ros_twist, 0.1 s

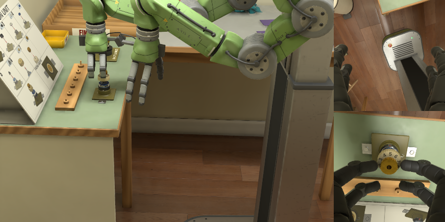R 497 -117 71, 0 0 -100, -5 100 0, 31, tips 19 -23 131, 18 24 131, -18 23 130, -18 -23 131. L 344 118 147, 4 -8 -100, -34 -94 6, 126, tips 18 74 147, 18 -74 147, -18 -74 147, -18 74 147. Base. Camera 329 1454 795, -3 -88 -48, -100 2 2

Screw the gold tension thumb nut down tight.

right_twist: {linear: {x: -0.013, y: 0.036, z: 0.008}, angular: {x: 0.08, y: -0.02, z: 2.08}}
right_gripper: {position: 0.031}
right_thumb: {thumb_x: 0.000, thumb_y: 0.000, thumb_z: 0.000}
right_index: {index_x: 0.000, index_y: 0.000, index_z: 0.000}
right_middle: {middle_x: 0.000, middle_y: 0.000, middle_z: 0.000}
right_ring: {ring_x: 0.000, ring_y: 0.000, ring_z: 0.000}
left_twist: {linear: {x: 0.000, y: 0.000, z: 0.000}, angular: {x: 0.00, y: 0.00, z: 0.00}}
left_gripper: {position: 0.126}
left_thumb: {thumb_x: 0.000, thumb_y: 0.000, thumb_z: 0.000}
left_index: {index_x: 0.000, index_y: 0.000, index_z: 0.000}
left_middle: {middle_x: 0.000, middle_y: 0.000, middle_z: 0.000}
left_ring: {ring_x: 0.000, ring_y: 0.000, ring_z: 0.000}
cmd_vel: {linear: {x: 0.000, y: 0.000}, angular: {z: 0.00}}
